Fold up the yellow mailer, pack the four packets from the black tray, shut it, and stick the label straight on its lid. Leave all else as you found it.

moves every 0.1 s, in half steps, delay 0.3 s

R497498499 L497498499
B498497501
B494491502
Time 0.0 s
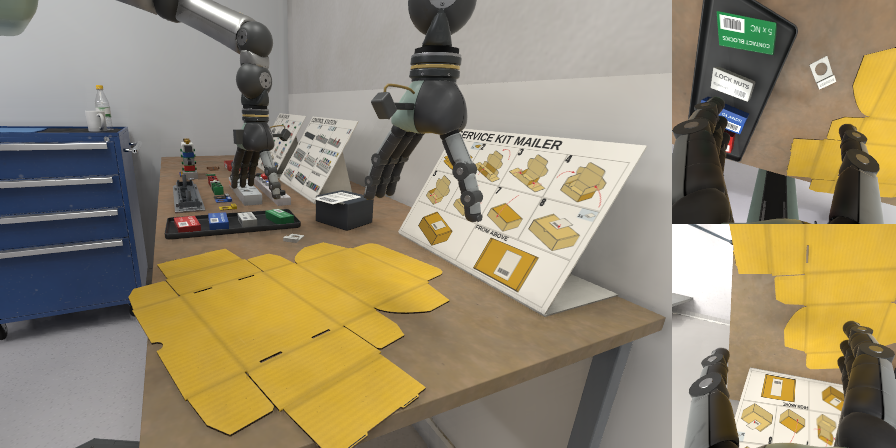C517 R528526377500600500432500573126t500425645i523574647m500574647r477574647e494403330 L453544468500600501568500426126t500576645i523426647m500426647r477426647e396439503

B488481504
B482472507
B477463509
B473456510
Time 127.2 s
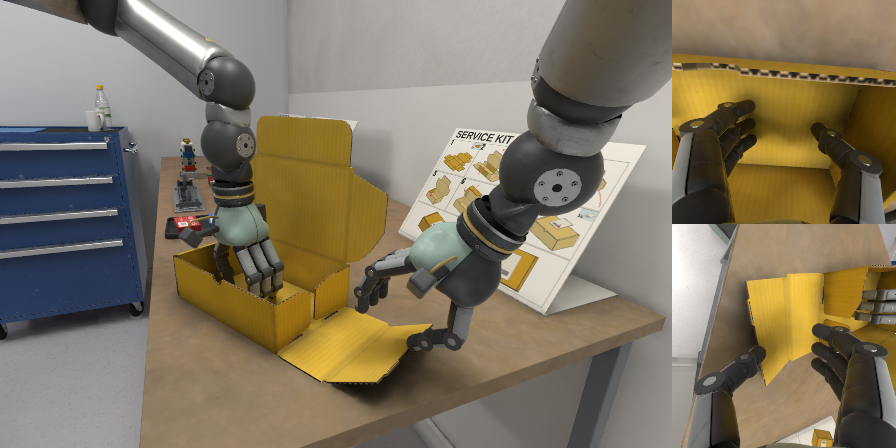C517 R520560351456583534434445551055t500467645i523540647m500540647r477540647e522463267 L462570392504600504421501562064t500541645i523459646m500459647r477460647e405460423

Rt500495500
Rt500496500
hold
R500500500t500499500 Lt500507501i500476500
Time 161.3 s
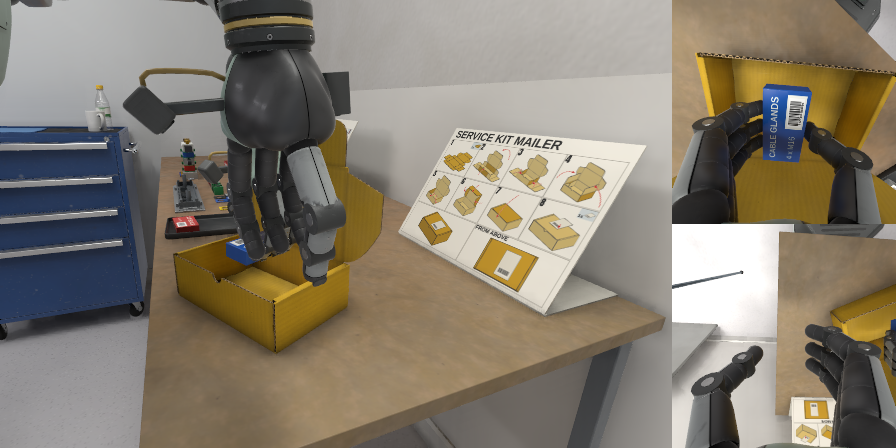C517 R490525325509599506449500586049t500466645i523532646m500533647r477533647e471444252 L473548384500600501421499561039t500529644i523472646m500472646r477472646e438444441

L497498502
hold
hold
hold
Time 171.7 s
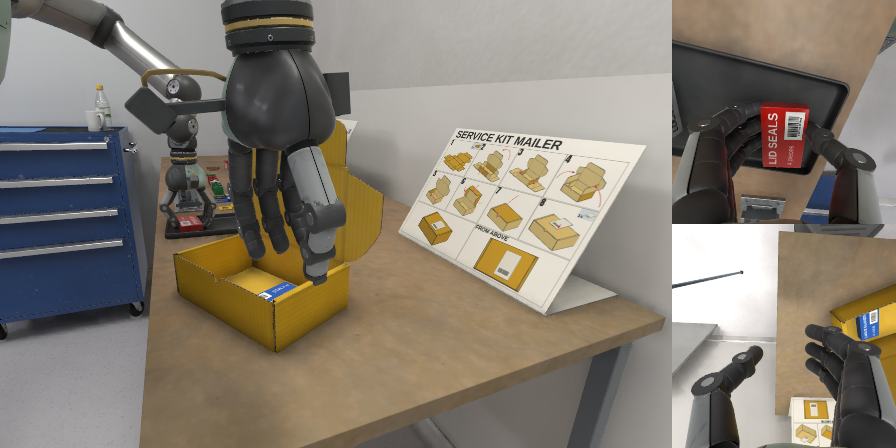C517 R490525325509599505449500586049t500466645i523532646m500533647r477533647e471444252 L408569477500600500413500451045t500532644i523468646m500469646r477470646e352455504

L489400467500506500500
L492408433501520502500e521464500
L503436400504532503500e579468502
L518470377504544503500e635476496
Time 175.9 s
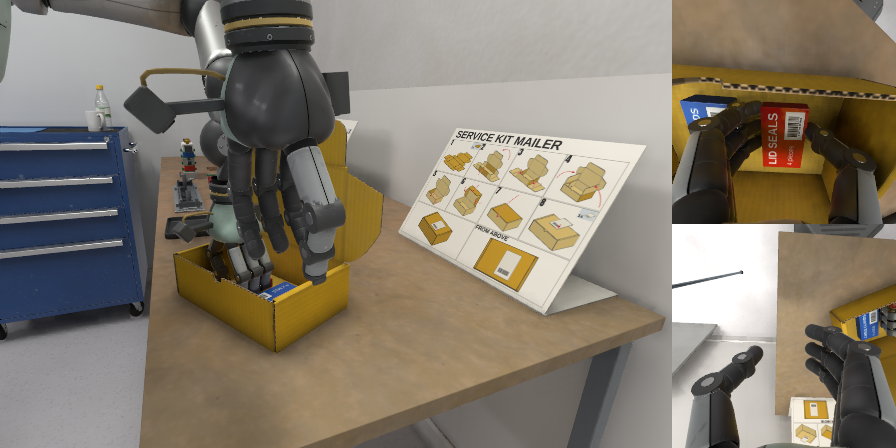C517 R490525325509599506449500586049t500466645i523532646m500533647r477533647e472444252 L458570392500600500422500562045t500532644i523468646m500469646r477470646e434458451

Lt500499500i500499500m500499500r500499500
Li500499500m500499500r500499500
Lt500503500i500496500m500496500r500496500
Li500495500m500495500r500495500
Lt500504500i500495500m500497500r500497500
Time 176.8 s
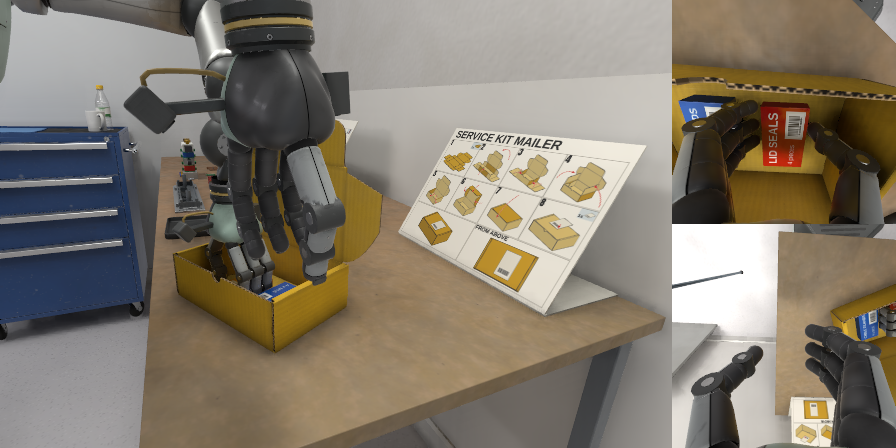C517 R490525325509599506449500586049t500466645i523532646m500533647r477533647e472444252 L458569392500600500422500562056t500537644i523462646m500463646r477464646e434458451

hold
Lt500499500
hold
L497478499
L496440497
Re500500500 L495410498t500500501e499440510
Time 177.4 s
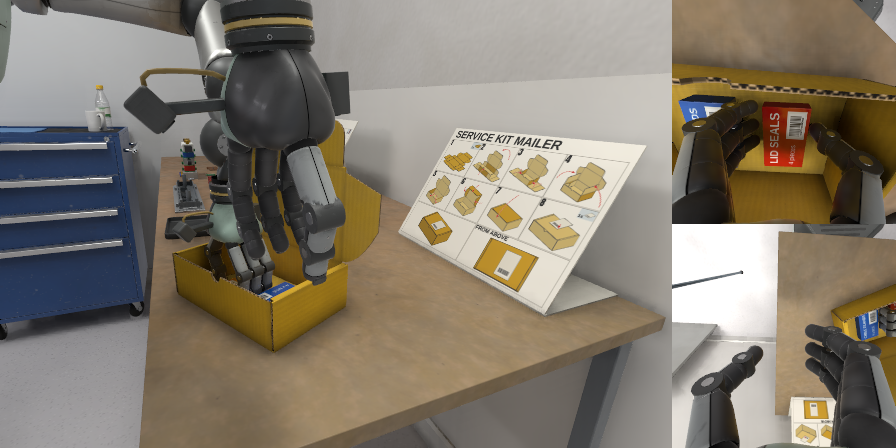C517 R490525325509599506449500586049t500466645i523532646m500533647r477533647e472444252 L458569392500600500422500562058t500539643i523462646m500463646r477464646e434458451

L491402500r500499500e496430509
L470414517503494501500
L438438549504484500500
L412462577505476497500t500501500
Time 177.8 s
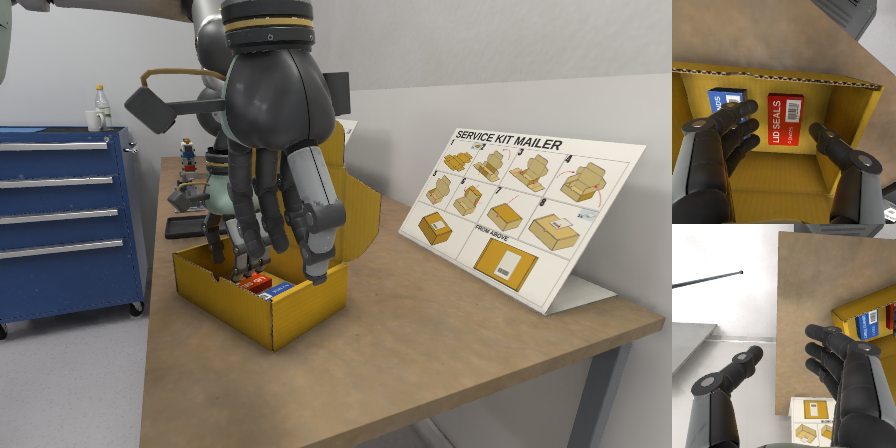C517 R490526325509599506449500586049t500466645i523532646m500533647r477533647e472444252 L458556392501600500422501562057t500538644i523462646m500463646r477464646e434451453

L400478592505470497500
L399488598503462498500e432488588
L404496599501456502500e419492589
L408498602499452503500
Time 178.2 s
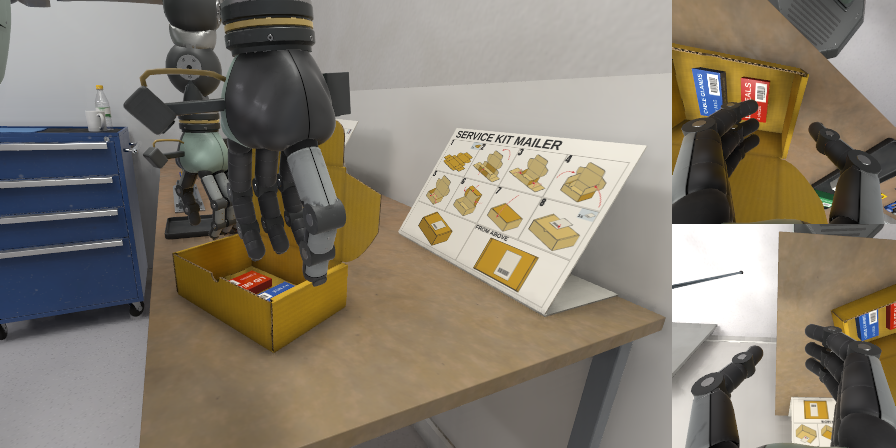C517 R490525325509599506449500586049t500466645i523532646m500533647r477533647e472444252 L444544404502600503414501551057t500539644i523462646m500463646r477463646e428441464

L415500607498450501500
L436502616498448501500
L468504623498452501500
L504506626498458501500e379500545
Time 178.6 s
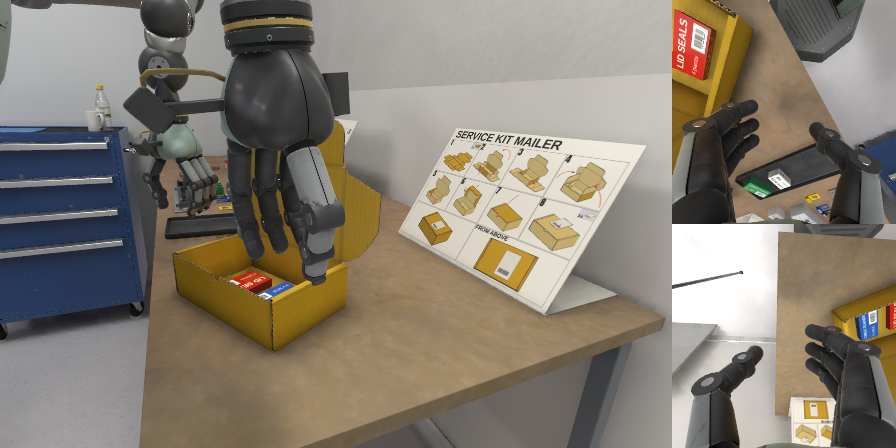C517 R490525325509599506449500586049t500466645i523532646m500533647r477533647e471444252 L424543426502600504402501520058t500539644i523462646m500463646r477463646e409440484

L535508620498464501500e414496527
L552508613500470500500
L558508612500472500500
L560510611499472498500
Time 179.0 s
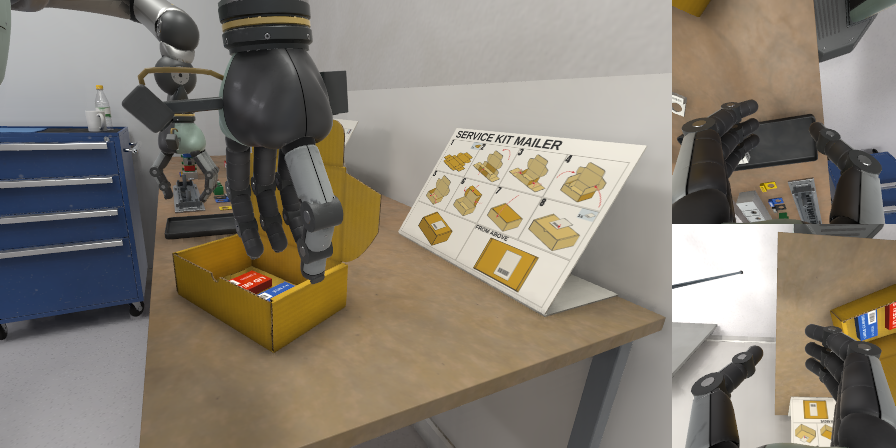C517 R490525325509599506449500586049t500466645i523532646m500533647r477533647e471444252 L420544453500600502401500486058t500539644i523462646m500463646r477463646e379441501

L558510612499472498500
L550522598499478498500e519510496
L540544572501488497500e533514493
L525544541502494499500
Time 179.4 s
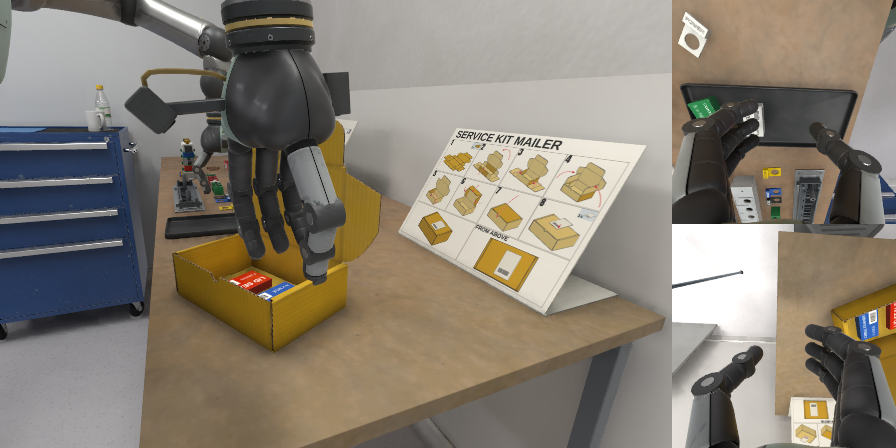C517 R490525325509599505449500586049t500466645i523532646m500533647r477533647e471444252 L433546478500600500406500465058t500539644i523462646m500463646r477463646e371442503

L511522515
hold
L496498497
hold
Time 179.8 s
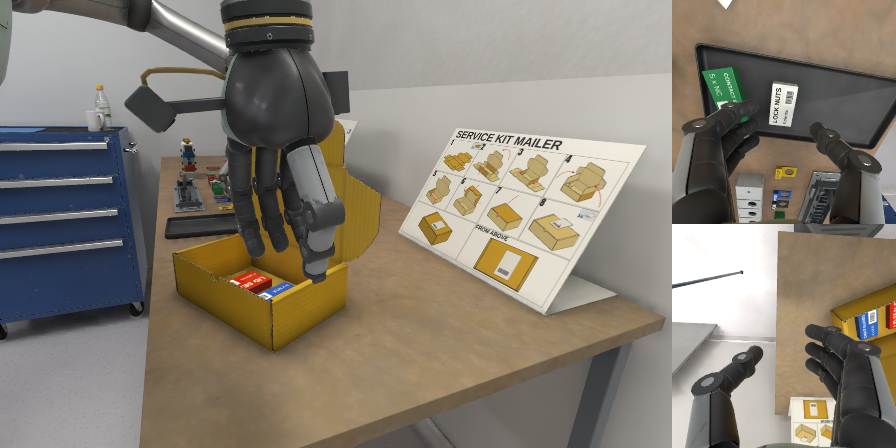C517 R490525325509599505449500586049t500466645i523532646m500533647r477533647e471444252 L440554491499600500410499456058t500539644i523462646m500463646r477463646e376445502

hold
L499500498
hold
hold
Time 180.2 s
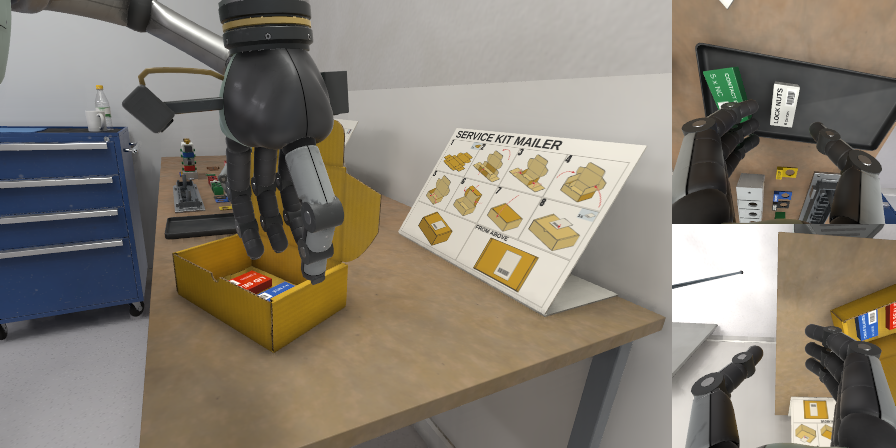C517 R490525325509599505449500586049t500466645i523532646m500533647r477533647e471444252 L440554491500600500410500456058t500539644i523462646m500463646r477463646e376446502

hold
L499524498500504500500
L501548497500510500500
L501554497500510500500
L501546497
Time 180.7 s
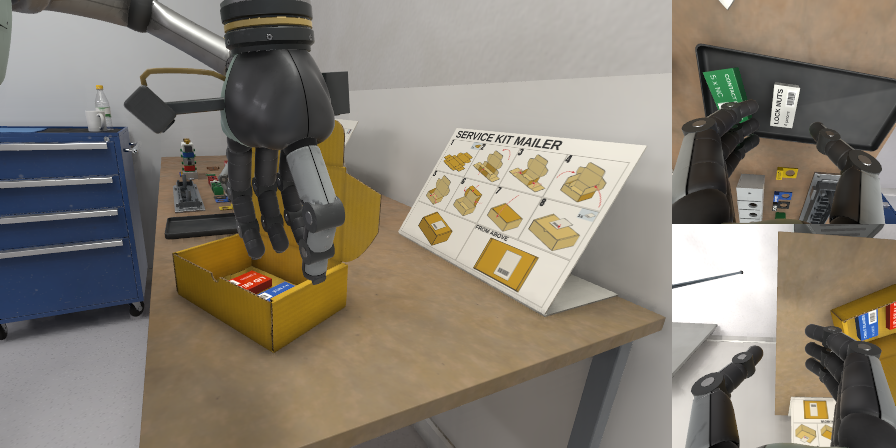C517 R490525325509599505449500586049t500466645i523532646m500533647r477533647e471444252 L440554491500600500410500456058t500539644i523462646m500463646r477463646e377446502

L499538498501502497500
L497530499
L497516499
L497506499500500500500
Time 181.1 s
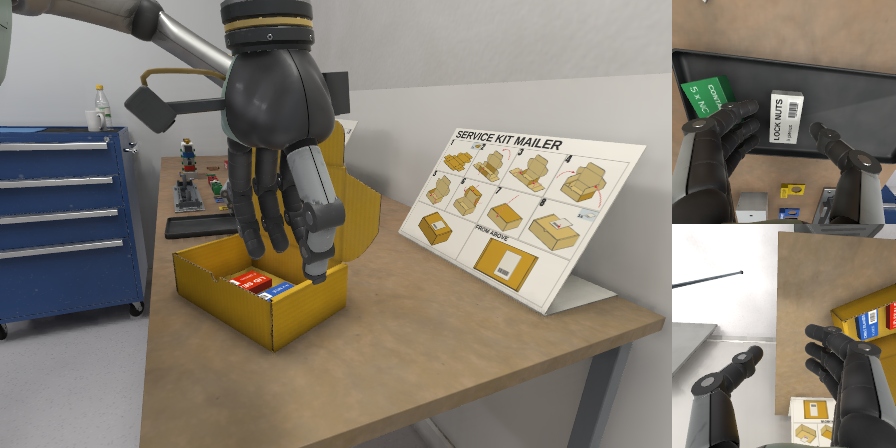C517 R490525325509599505449500586049t500466645i523532646m500533647r477533647e471444252 L441565491499600500408499461058t500539644i523462646m500463646r477463646e380451501

Lt500500501r500499501
hold
Lr500499501
Lr500498501
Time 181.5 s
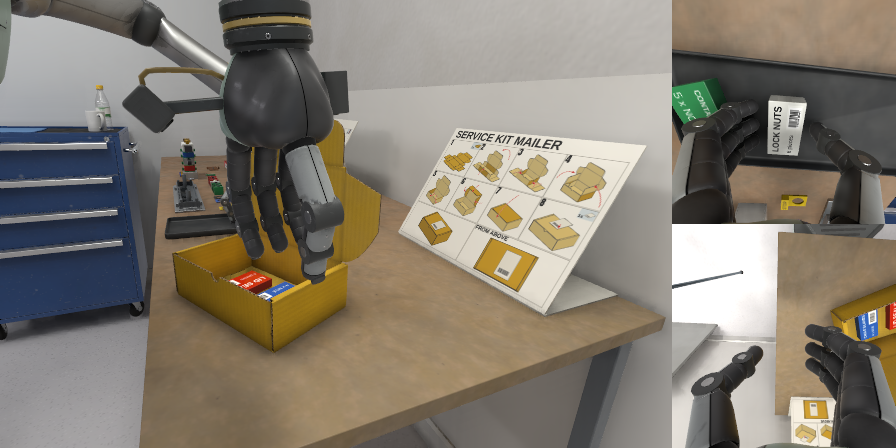C517 R490525325509599506449500586049t500466645i523532646m500533647r477533647e471444252 L441569490500600500408501462058t500539644i523462646m500463646r477464646e381454500

Lt500498500i500502500m500502500r500502500
Lt500494500i500506500m500506500r500506500
Lt500491500i500509500m500509500r500509500
Lt500489500i500511500m500511500r500512500
Lt500488500i500512500m500512500r500512500
Lt500493499i500504500m500504500r500504500
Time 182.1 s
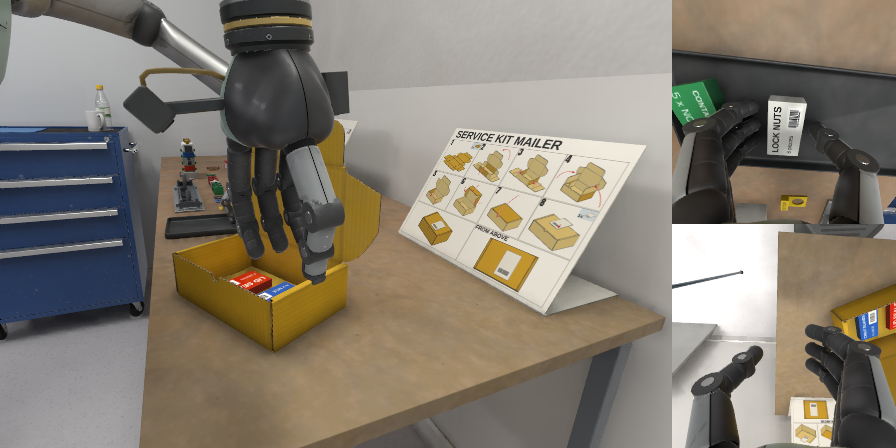C517 R490525325509599505449500586049t500466645i523532646m500533647r477533647e471444252 L441569491500600500408500462055t500538645i523464647m500465646r477465647e381454500

Lt500489497i500505499m500504499r500505499
Lt500479492i500509497m500510497r500510497
Lt500469486i500516495m500517495r500516495
Li500516495r500516495
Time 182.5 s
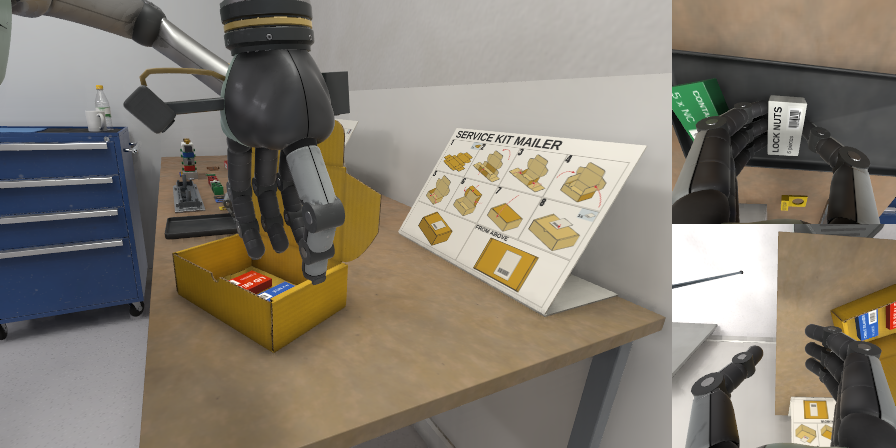C517 R490525325509599505449500586049t500466645i523532646m500533647r477533647e471444252 L441569491500600500408500462035t500528645i523475647m500475647r477475647e381454500

Lt500471487i500517494m500518494r500518494
hold
Lt500472488
hold
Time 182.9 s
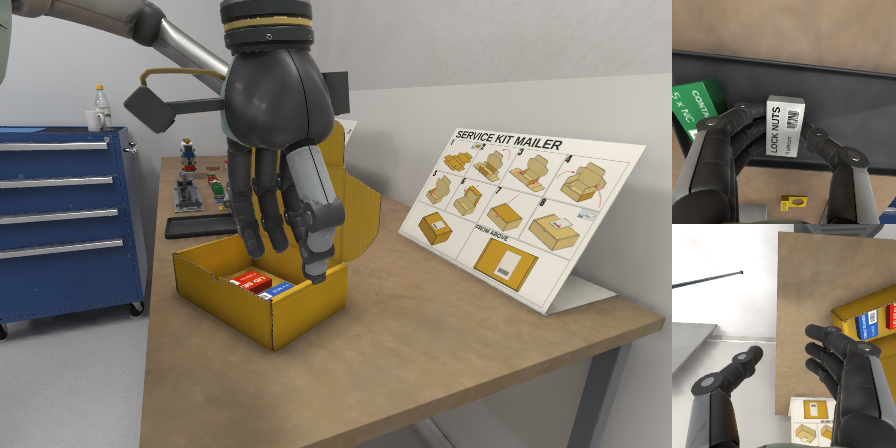C517 R490525325509599505449500586049t500466645i523532646m500533647r477533647e471444252 L441569491500600500408500462031t500524644i523475646m500475646r477475646e381454500

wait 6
L499490498
L499464498e499480503
L496434497e486462508
L489404488e473450508
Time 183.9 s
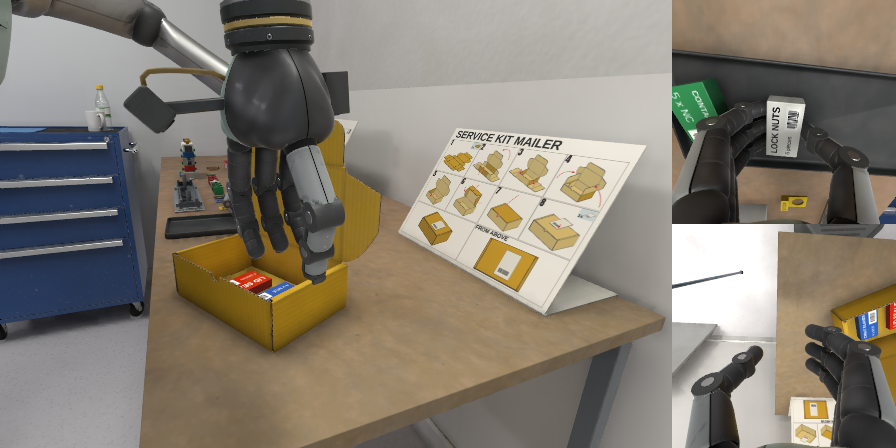C517 R490525325509599505449500586049t500466645i523532646m500533647r477533647e471444252 L441569490500600500408500462031t500525644i523476646m500476646r477476646e381454500

Re505504504 L478396469500504500500e464450506
L459412436500512500500e470460503
L442442404501520502500
L433470384501526502500
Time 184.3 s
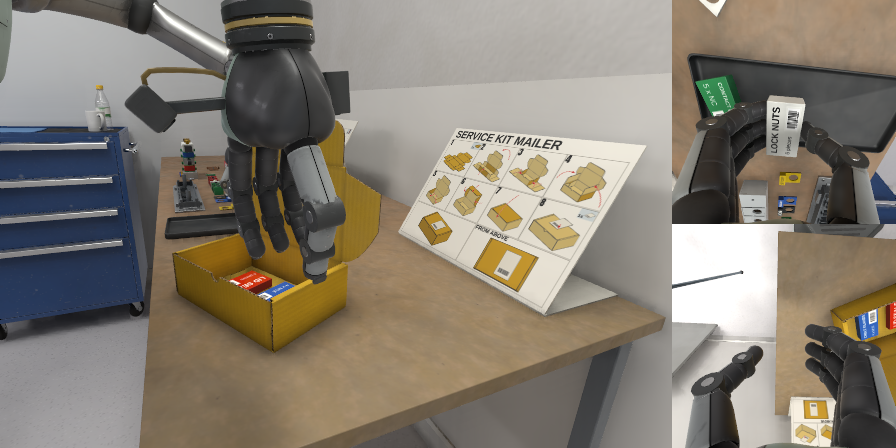C517 R490525325509599505449500586049t500466645i523532646m500533647r477533647e471443252 L440553489501600500407501462031t500525644i523476646m500476646r477476646e377447502

L428492375502530503500
L428500371502532503500e543498490
L439500371501534502500e570492482
L465498368503538501500
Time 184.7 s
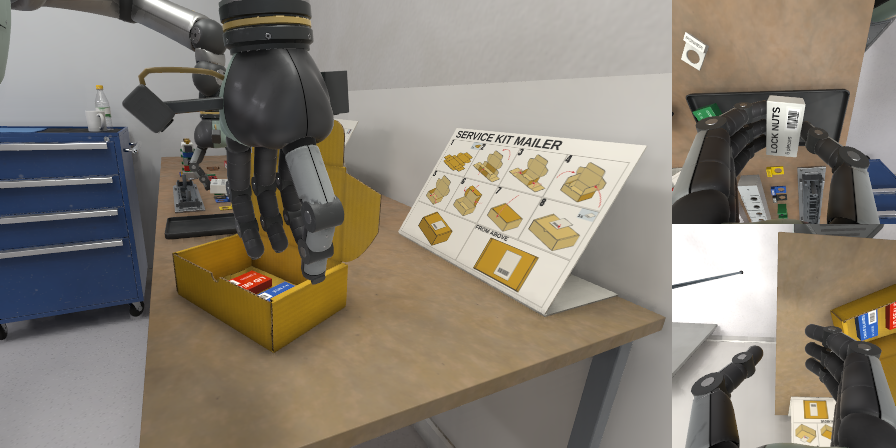C517 R490525325509599505449500586049t500466645i523532646m500533647r477533647e471444252 L427543468500600502403501478031t500525644i523476646m500476646r477476646e370441503

L498498366503544501500
L539500373501550502500
L571500385500550500500e639498400
L586500395500546500500
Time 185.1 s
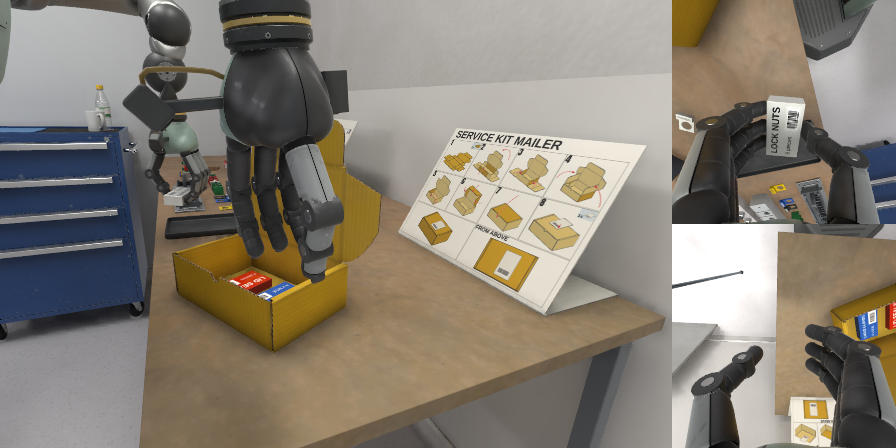C517 R490525325509599505449500586049t500466645i523532646m500533647r477533647e472444252 L418543439501600504400501505031t500525644i523476646m500476646r477476646e386440498

L591498401500544500500
L593500409497534499500
L597502419496524500500e557504418
L599504426496518500500e548502423
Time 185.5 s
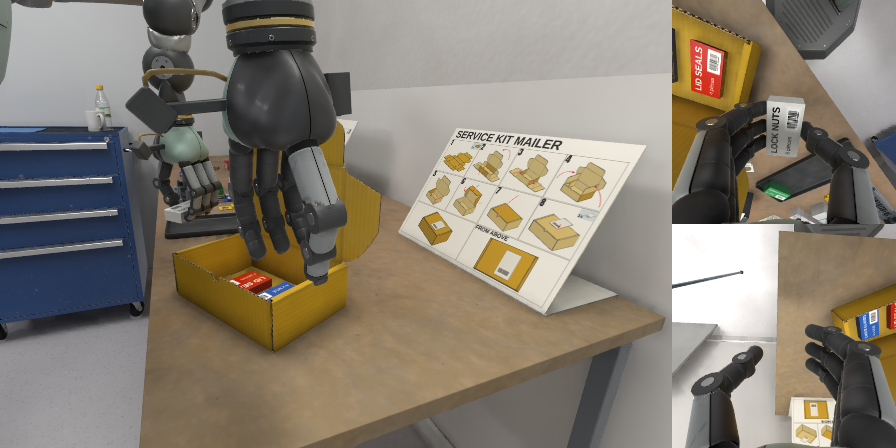C517 R490526325509599505449500586049t500466645i523532646m500533647r477533647e472444252 L434543414501600505408499540031t500525644i523476646m500476646r477476646e417440477

L601502430496514500500e543506421
L599504431496514500500e538510421
L589514439496512500500e532516422
L570538456497508499500
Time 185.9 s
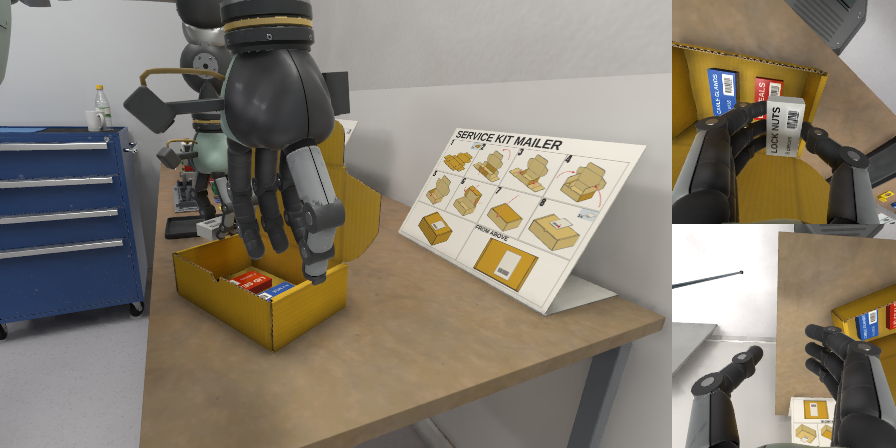C517 R490525325509599505449500586049t500466645i523532646m500533647r477533647e472444252 L456544396501600503417499556031t500525644i523476646m500476646r477476646e431441459

L547552474499504498500
L519532489
L503508501
hold
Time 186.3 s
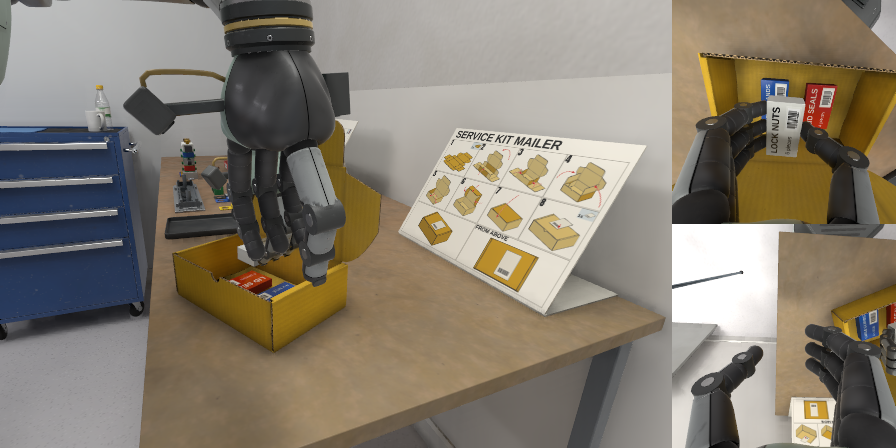C517 R490525325509599506449500586049t500466645i523532646m500533647r477533647e472444252 L473550383499600500422499562031t500525644i523476646m500476646r477476646e438445442

hold
hold
L501520502
L504540503
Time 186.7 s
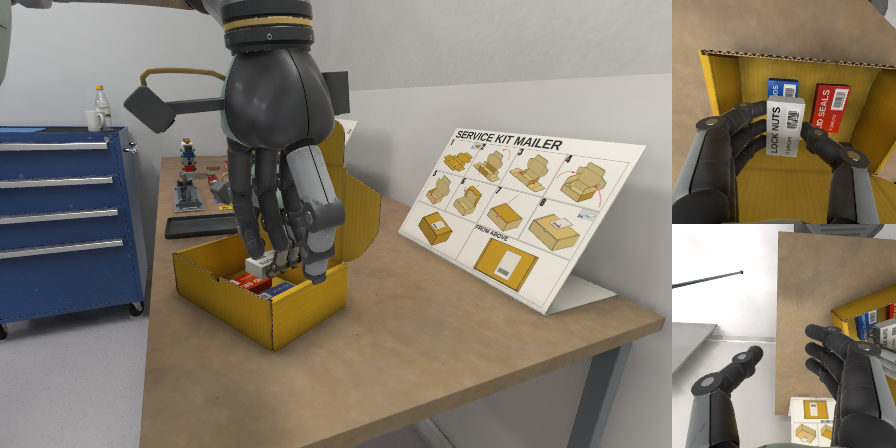C517 R490525325509599505449500586049t500466645i523532646m500533647r477533647e472444252 L475553383500600500422500562031t500525644i523476646m500476646r477476646e439448439

L504542503
L501532502
L498526501
L497522499
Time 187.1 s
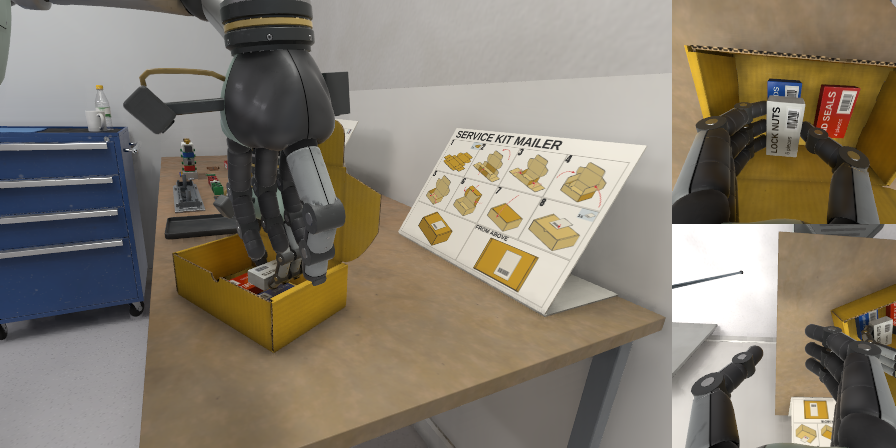C517 R490525325509599506449500586049t500466645i523532646m500533647r477533647e472444252 L476558383500600500422500562031t500525644i523476646m500476646r477476646e439451438

hold
hold
L497498502t500473489i500517495m500519494
hold
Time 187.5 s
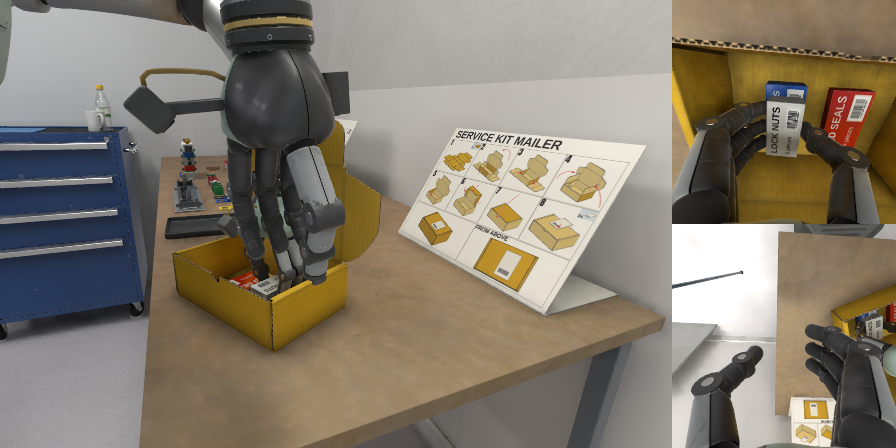C517 R490525325509599506449500586049t500466645i523532646m500533647r477533647e472444252 L476564383500600500422500562031t500525644i523476646m500476646r477476646e439455436

hold
hold
hold
L497498502
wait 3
Lt500485496i500509498m500509498r500509498
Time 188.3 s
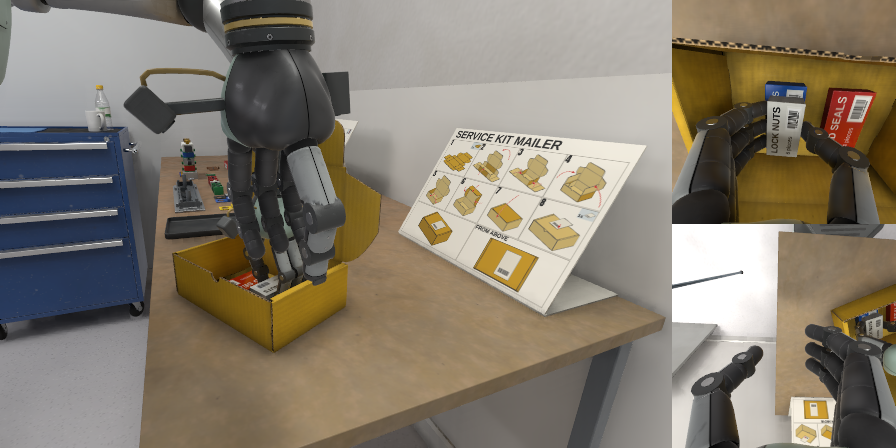C517 R490525325509599506449500586049t500466645i523532646m500533647r477533647e472444252 L476564383500600500422500562031t500525644i523476646m500476646r477476646e439456436

Lt500501500i500501500m500501500r500501500
Li500499500m500499500r500499500
hold
Lt500499500i500499500m500499500r500499500
Lt500500499i500499500m500499500r500499500
Lt500504500i500495500m500495500r500495500
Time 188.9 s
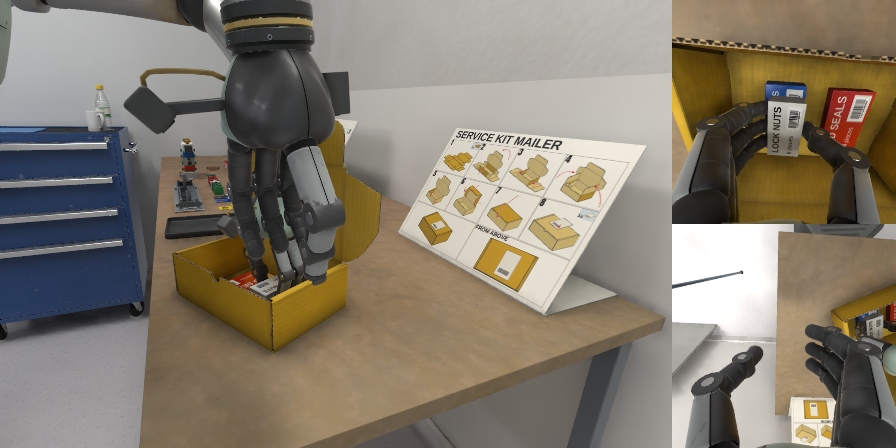C517 R490525325509599506449500586049t500466645i523532646m500533647r477533647e472444252 L476564383500600500422500562035t500528645i523475646m500475646r477475646e439456437

Lt500509500i500491500m500490500r500491500
Lt500512500i500490500m500489500r500490500
Lt500509500
Lt500505500m500496500
Li500498500r500498500
